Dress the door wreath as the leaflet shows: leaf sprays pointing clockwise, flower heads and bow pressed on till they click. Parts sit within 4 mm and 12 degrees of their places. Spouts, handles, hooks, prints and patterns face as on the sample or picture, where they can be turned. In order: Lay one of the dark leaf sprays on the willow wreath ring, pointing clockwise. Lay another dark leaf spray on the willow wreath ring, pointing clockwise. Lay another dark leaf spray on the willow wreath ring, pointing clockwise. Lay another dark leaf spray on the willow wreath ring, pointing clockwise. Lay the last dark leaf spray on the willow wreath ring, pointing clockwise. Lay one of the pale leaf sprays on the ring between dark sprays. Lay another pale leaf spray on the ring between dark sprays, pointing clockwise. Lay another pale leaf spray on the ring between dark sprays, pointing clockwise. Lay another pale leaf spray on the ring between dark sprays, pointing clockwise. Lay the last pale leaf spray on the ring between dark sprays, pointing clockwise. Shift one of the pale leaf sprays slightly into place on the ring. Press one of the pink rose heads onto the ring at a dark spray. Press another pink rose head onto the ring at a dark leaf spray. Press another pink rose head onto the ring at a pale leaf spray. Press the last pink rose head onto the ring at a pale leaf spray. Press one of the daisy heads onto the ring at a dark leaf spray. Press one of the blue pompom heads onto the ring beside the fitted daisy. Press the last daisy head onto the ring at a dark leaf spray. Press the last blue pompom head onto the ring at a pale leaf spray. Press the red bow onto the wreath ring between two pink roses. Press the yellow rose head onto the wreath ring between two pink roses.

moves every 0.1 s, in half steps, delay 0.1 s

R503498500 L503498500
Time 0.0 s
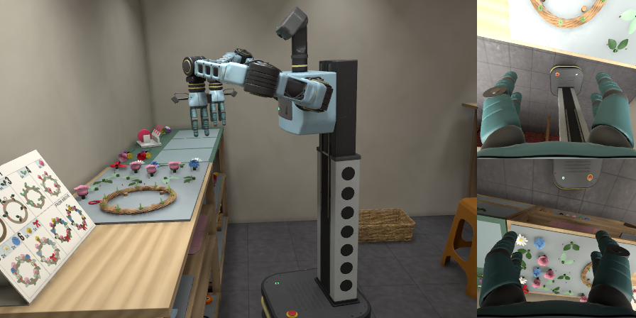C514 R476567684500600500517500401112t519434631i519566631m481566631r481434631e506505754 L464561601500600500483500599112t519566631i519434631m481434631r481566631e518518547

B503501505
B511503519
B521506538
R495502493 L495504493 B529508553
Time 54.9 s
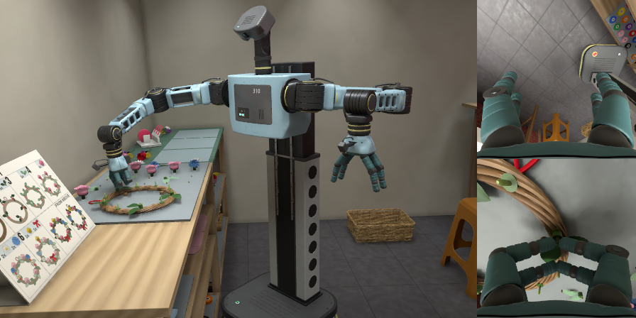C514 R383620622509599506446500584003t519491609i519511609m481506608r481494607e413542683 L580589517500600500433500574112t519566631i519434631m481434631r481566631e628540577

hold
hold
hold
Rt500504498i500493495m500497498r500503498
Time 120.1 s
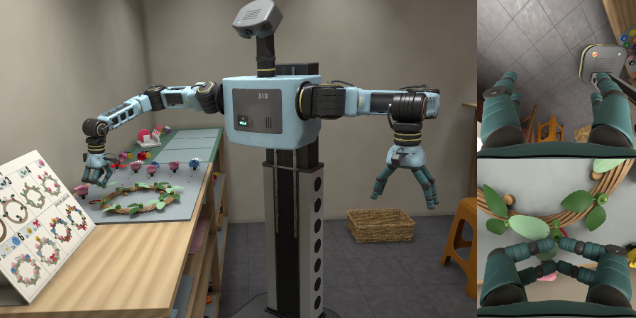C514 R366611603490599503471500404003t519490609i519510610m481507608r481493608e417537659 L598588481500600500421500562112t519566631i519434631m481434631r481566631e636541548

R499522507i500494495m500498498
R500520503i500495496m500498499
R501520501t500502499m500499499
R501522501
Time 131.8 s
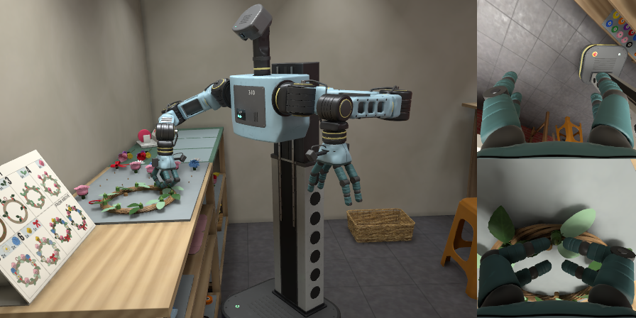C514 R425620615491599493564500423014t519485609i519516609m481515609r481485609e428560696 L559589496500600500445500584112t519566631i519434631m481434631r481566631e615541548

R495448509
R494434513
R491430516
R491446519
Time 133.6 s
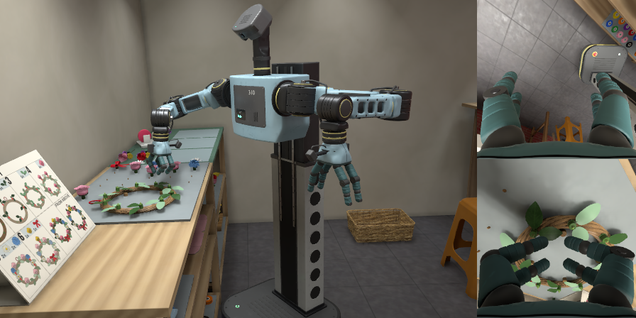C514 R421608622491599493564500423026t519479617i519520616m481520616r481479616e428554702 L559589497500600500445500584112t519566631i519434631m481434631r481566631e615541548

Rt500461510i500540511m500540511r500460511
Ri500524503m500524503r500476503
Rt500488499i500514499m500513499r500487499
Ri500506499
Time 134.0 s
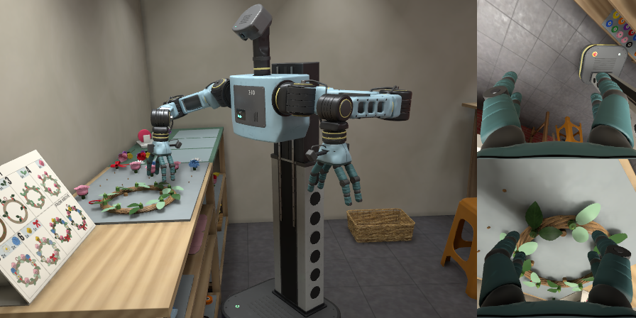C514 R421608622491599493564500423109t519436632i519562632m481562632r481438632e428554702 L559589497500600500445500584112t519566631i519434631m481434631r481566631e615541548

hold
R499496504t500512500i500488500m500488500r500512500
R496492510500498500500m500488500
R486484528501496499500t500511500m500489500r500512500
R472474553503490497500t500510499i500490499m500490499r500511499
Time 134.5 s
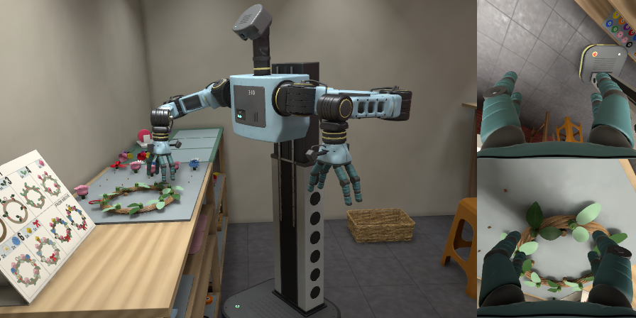C514 R421607622491599493564500423099t519443632i519558632m481557632r481443632e429553702 L559589496500600500445500584112t519566631i519434631m481434631r481566631e615541548

R452472583504486496500t500511500i500489500m500489500r500511500
R435476611507480493500t500511500i500489500m500489500r500511500
R425484632509476492500t500512500i500488500m500488500r500512500
R419490642509474492500t500502500i500497500m500497500r500503500
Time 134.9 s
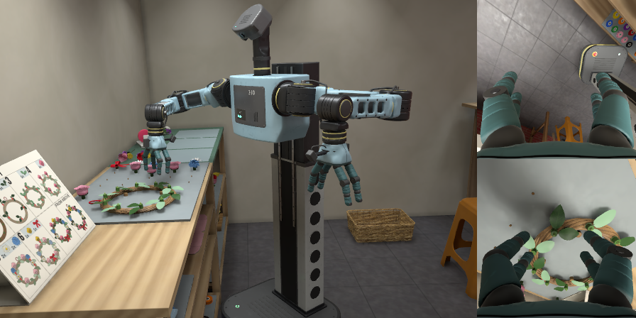C514 R414603633494600494570500428075t519455631i519546631m481546631r481455631e433547711 L559589496500600500445500584112t519566631i519434631m481434631r481566631e615541548

R415494646509472492500t500505500i500491500m500491500r500509500
R415496649509472492500t500501500i500499500m500499500r500501500
R415498649511472494500t500506500i500493500m500493500r500507500
R415498649512474495500t500502500i500498500m500499500r500501500
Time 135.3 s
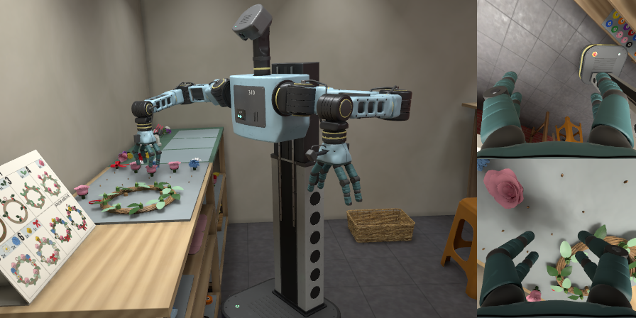C514 R398602659500600499581499441061t519461631i519538631m481538631r481463631e443537722 L559589497500600500445500584112t519566631i519434631m481434631r481566631e615541548

R415498646512474495500t500504499i500494499m500494499r500507499
R416500645512474495500t500500499i500500499m500501500r500499500
R423500635511474497500t500499500i500501500m500501500
R434500618511476497500t500499500
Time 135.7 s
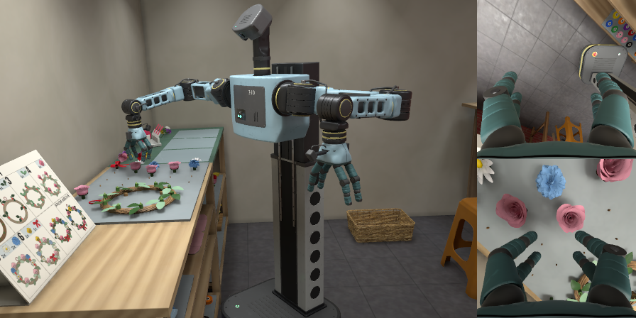C514 R386602680503600504588499452054t519465631i519534631m481534631r481467631e444536724 L559588497500600500445500584112t519566631i519434631m481434631r481566631e615541548

R450500592510482498500
R468500560
R483500531504494501500
R492500512
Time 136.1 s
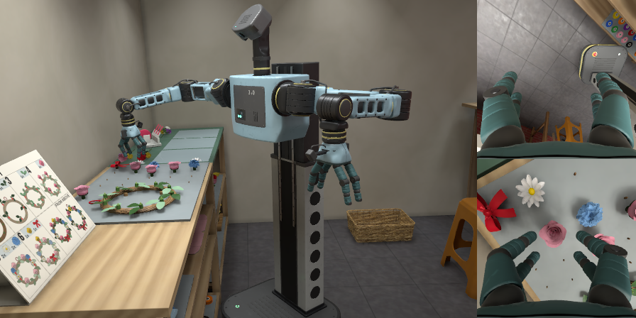C514 R377602697505599509593499462057t519464631i519537631m481536631r481464631e443537723 L559588497500600500445500584112t519566631i519434631m481434631r481566631e615541548

R497502503
hold
hold
hold
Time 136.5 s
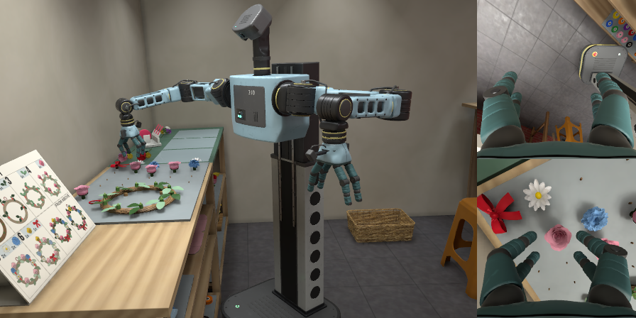C514 R375602699504599510593500463057t519464631i519537631m481536631r481464631e443537723 L559588497500600500445500584112t519566631i519434631m481434631r481566631e615541548

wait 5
R503498497
hold
hold
R501500501
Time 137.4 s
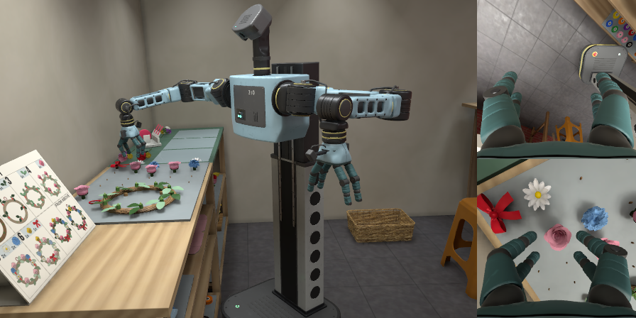C514 R376602698504599510593500463057t519464631i519537631m481536631r481464631e443537723 L559588497500600500445500584112t519566631i519434631m481434631r481566631e615541548

R501500501
hold
R503506500
R504516498500502500500
R507532498
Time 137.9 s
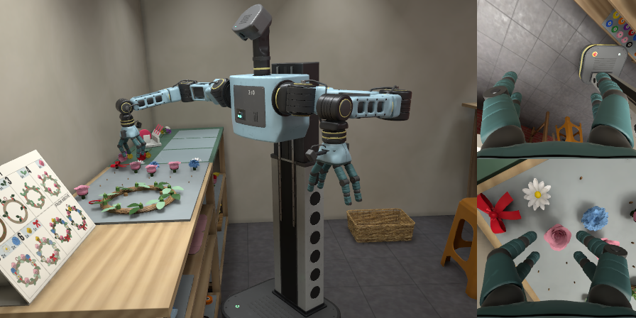C514 R376603698504599510593500463057t519464631i519537631m481536631r481464631e443537723 L559588497500600500445500584112t519566631i519434631m481434631r481566631e615541548

R507544498501502499500
R504546498
R503540500500502500500
R501530501
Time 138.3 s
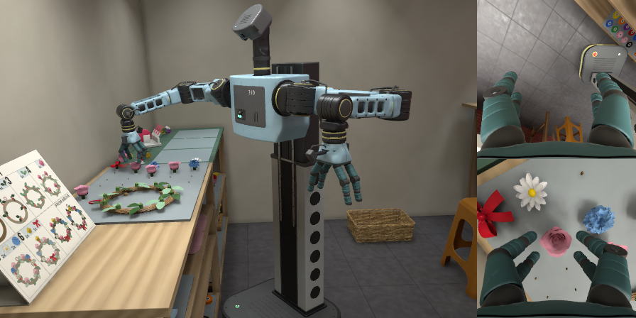C514 R376610698505599511593500462057t519464631i519537631m481536631r481464631e442538722 L559588497500600500445500584112t519566631i519434631m481434631r481566631e615541548

R503520500
R503512500t500512501i500488500m500488500r500512500
R503508500
Rt500512500i500488500m500488500r500512500
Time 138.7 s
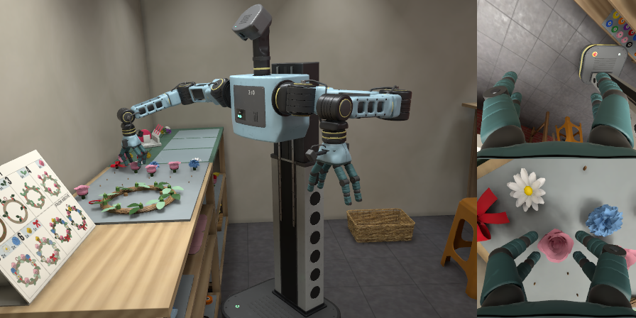C514 R376613698504599510592500462048t519469631i519533631m481532632r481468631e442539722 L559588497500600500445500584112t519566631i519434631m481434631r481566631e615541548

R500502500t500503499i500496499m500496499r500504499
Rt500503498i500494498m500494498r500506498
Rt500503499
hold
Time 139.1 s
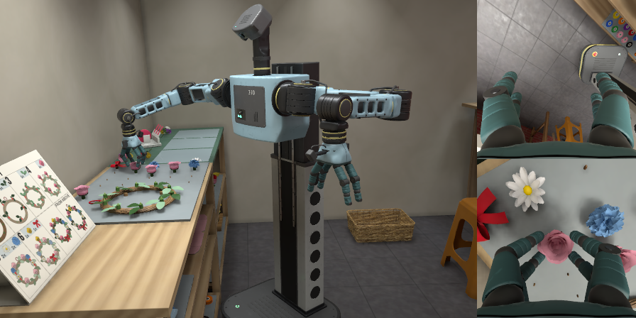C514 R376614698504599510592500462036t519475631i519527631m481527631r481474631e442539721 L559588497500600500445500584112t519566631i519434631m481434631r481566631e615541548

Ri500496499
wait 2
R503492500
R501484499
R502462489501498501500
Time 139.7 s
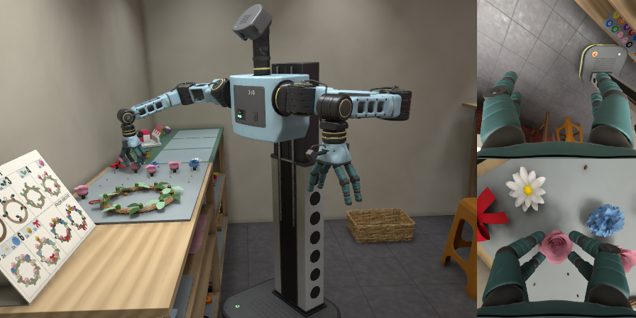C514 R376613698504599510592500462034t519476631i519526630m481526631r481474631e442539722 L559588497500600500445500584112t519566631i519434631m481434631r481566631e615541548

R503438473500494500500
R501416439500486500500
R500406406500480500500
R500418371500474500500e457518461
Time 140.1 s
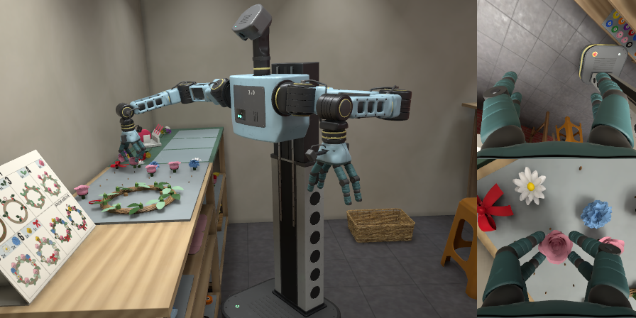C514 R376603692504599511594500466034t519476631i519526630m481526631r481474631e441539721 L559588497500600500445500584112t519566631i519434631m481434631r481566631e615541548

R501438346500468500500
R499462330500464500500
R500480326500464500500
R500492326500464500500
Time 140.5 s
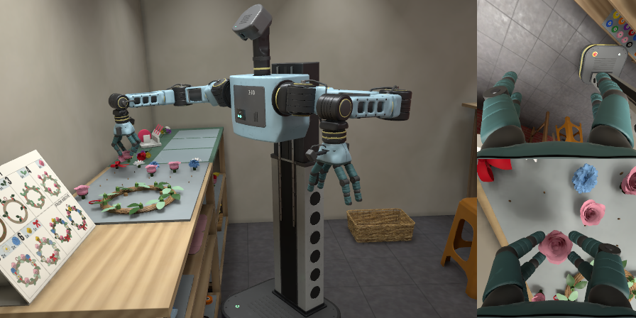C514 R376594671502599512598500480033t519476631i519525630m481526630r481474630e434542714 L559588497500600500445500584112t519566631i519434631m481434631r481566631e615541548

R500496326499464499500
R502498327497464500500i500497500
R502498333497464500500
R503500350499468501500
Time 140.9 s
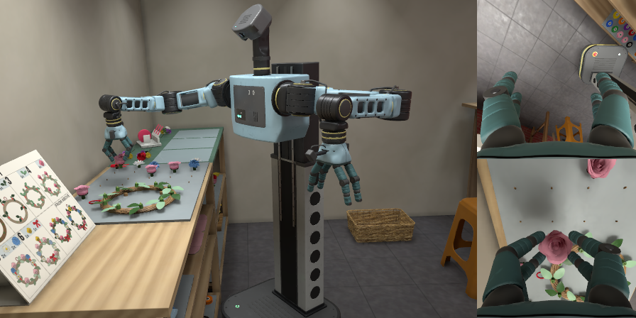C514 R376593643500599512600499501033t519476631i519525630m481526630r481474630e424548695 L559589497500600500445500584112t519566631i519434631m481434631r481566631e615541548

R503500374499474501500
R501500412499482501500
R501500448499488501500
hold
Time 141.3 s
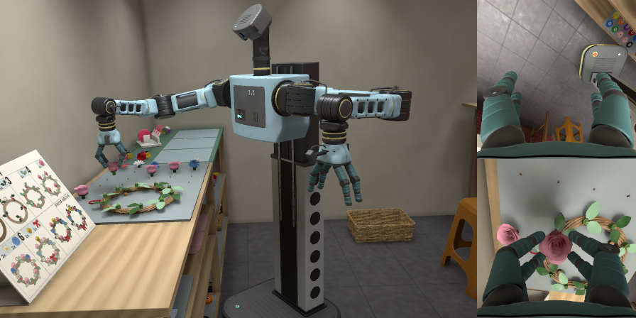C514 R376593620499599512599499517033t519476631i519525631m481526630r481474630e419549677 L559589496500600500445500584112t519566631i519434631m481434631r481566631e615541548

R501500493
hold
hold
hold
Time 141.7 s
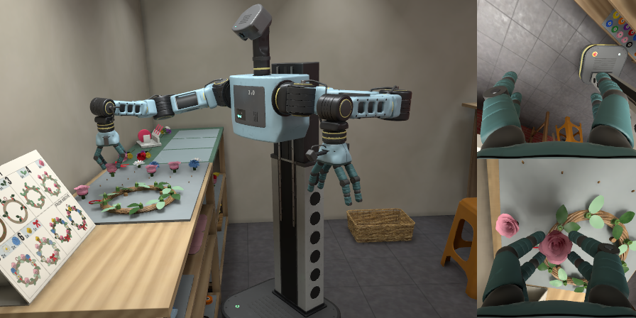C514 R376593617498599511598500519033t519476631i519525631m481526630r481475630e419549674 L559589497500600500445500584112t519566631i519434631m481434631r481566631e615541548

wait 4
R502500504
hold
hold
R500500503
hold
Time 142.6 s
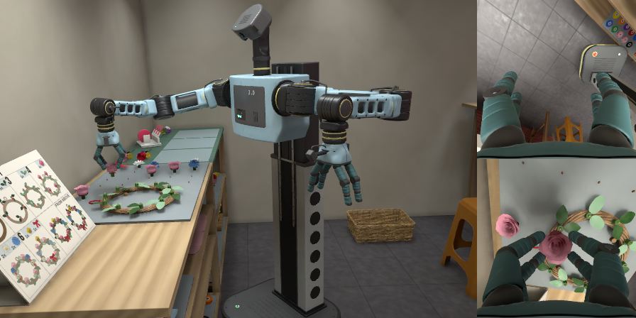C514 R376594617498599511598500519033t519476631i519525631m481525630r481475630e419549675 L559589496500600500445500584112t519566631i519434631m481434631r481566631e615541548

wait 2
R506512508499502501500t500504498i500493498m500492498r500509498
R511524512t500505499i500492498m500491498r500510498
R514538515497504500500i500492498
R514544515499504499500m500491498
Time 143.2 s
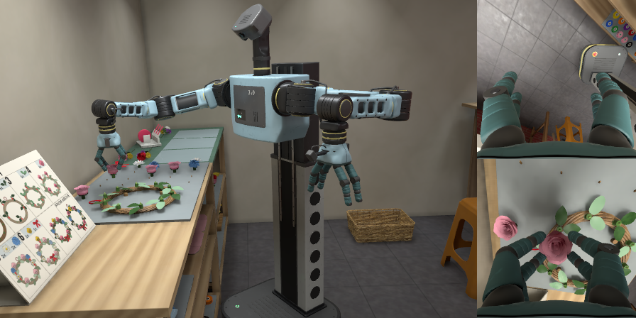C514 R377596618497599511598501519031t519477630i519524630m481525630r481476630e419550676 L559589496500600500445500584112t519566631i519434631m481434631r481566631e615541548

R509540511
R506532508
R503522503
R503516503
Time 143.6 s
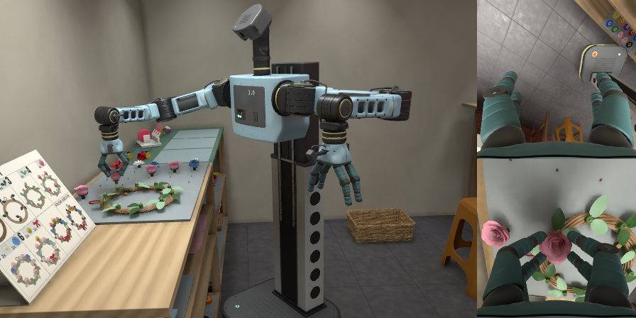C514 R378602620498599510599500517030t519478630i519523630m481525630r481476630e420553679 L559589497500600500445500584112t519566631i519434631m481434631r481566631e615541548

R501512501
R501510501
R501510501
R500510503
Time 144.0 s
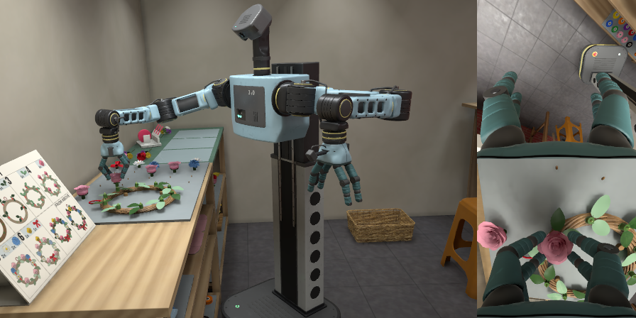C514 R378605620498599510599500517031t519477631i519524630m481525630r481475631e420554679 L559589497500600500445500584112t519566631i519434631m481434631r481566631e615541548

R500508503
R500506503
hold
hold
hold
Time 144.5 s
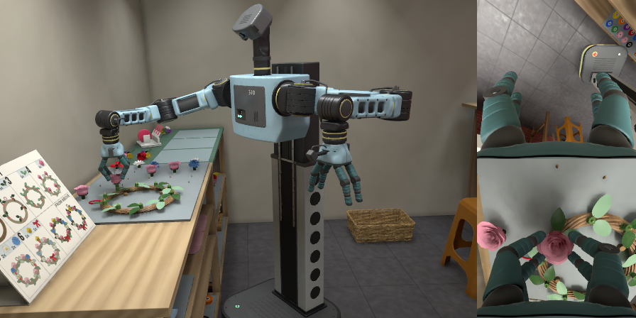C514 R378605620498599510599500517031t519477631i519524630m481525630r481474631e420554679 L559589496500600500445500584112t519566631i519434631m481434631r481566631e615541548

R500504503t499508497i500485495m500483495r500519494
Rt499515494i500475491m500473490r500528489
R500506503t499516494i500474490m500472489r500530488
R500508503
R500510503m500472489
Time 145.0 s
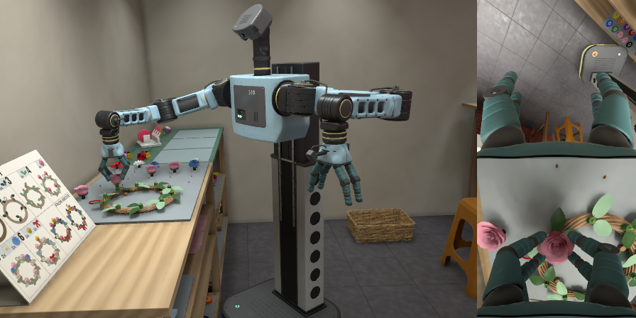C514 R378606620498599510599500517029t519479630i519524630m481525630r481475630e420554678 L559589496500600500445500584112t519566631i519434631m481434631r481566631e615541548

R500512503r500528489
R500514503
R500514503
hold
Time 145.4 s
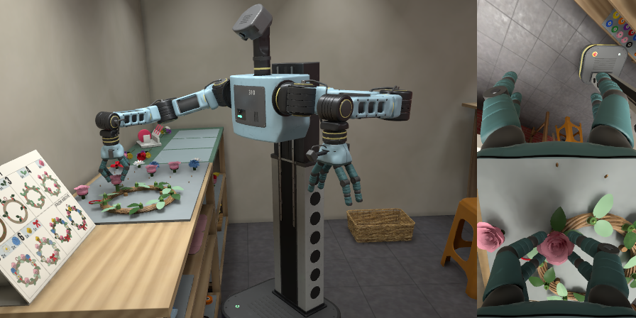C514 R378607620498599510599500517029t519479630i519523630m481525630r481475630e421554678 L559589496500600500445500584112t519566631i519434631m481434631r481566631e615541548

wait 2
R500506503t500511497i500480494m500478493r500522493
R500500503t500504499i500493498m500492498r500508498
Rt500499500i500501500m500501500r500499500
R500498503t500497500i500503500m500503500r500497500
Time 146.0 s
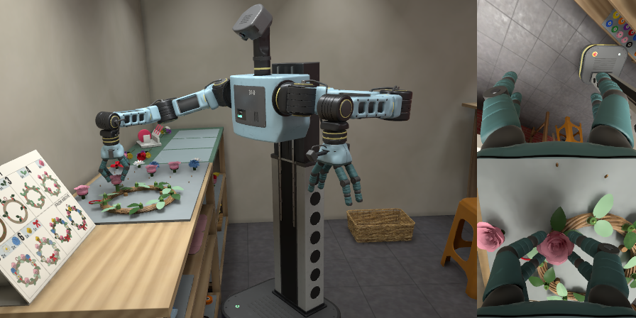C514 R378607620498599510599500517030t519478630i519524630m481525630r481474631e421554678 L559589496500600500445500584112t519566631i519434631m481434631r481566631e615541548

R500494503t500495500i500505500m500505500r500495500
R500488503t499486500i500512500m500511500r500489500
R498470511499502501500t499486501i500513500m500513500r500488500
R493456523497504500500t499491501i500508501m500507501r500493501
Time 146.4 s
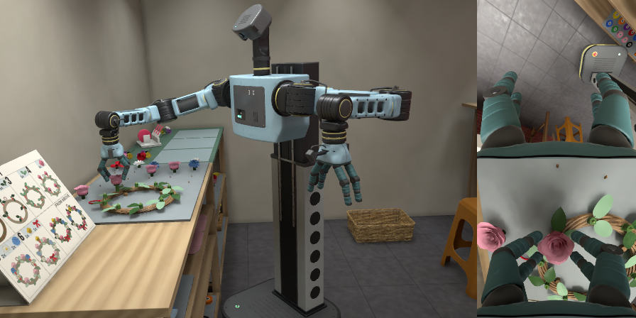C514 R378606620498599510599500517046t519469630i519531630m481532630r481467631e420554678 L559589496500600500445500584112t519566631i519434631m481434631r481566631e615541548

R480452552494506500500t500497501
R465456581491510498500m500499500r500501500
R450470616489512498500i500499500
R440484639486516498500m500499500
